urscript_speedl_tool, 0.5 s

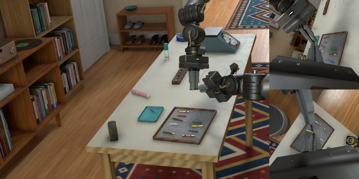R 145 709 1606, -12 88 -45, -86 -32 -40, 6. L 172 698 1557, -50 35 79, 50 86 -7, 3. Camera 878, -5 40 92, 99 12 0

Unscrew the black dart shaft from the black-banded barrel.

speedl(in_tool([0.000, 0.000, 0.000, 0.00, 0.00, 0.00]), a=5) # right
rq_move(254) # right
speedl(in_tool([0.000, 0.001, 0.003, 0.00, 0.00, 1.08]), a=5) # left
rq_move(222) # left
